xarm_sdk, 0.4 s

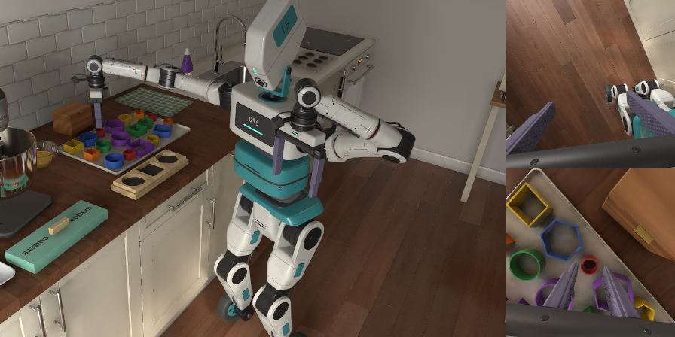R 366 -724 69, 0 0 -100, -51 -86 0, 45. L 320 360 311, 0 0 -100, 0 -100 0, 128. Base. Camera 1234 1130 1017, -61 -62 -50, -74 66 8
right.set_servo_cartesian([366.1, -724.2, 68.5, 179.7, -0.1, -30.7])
right.set_gripper_position(296)
left.set_servo_cartesian([320.1, 360.5, 310.7, -180.0, 0.0, 0.0])
left.set_gripper_position(850)
base.move(0.0, 0.0, 0.0)

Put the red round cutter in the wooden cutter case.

right.set_servo_cartesian([366.4, -722.5, 38.9, 179.9, -0.1, -30.7])
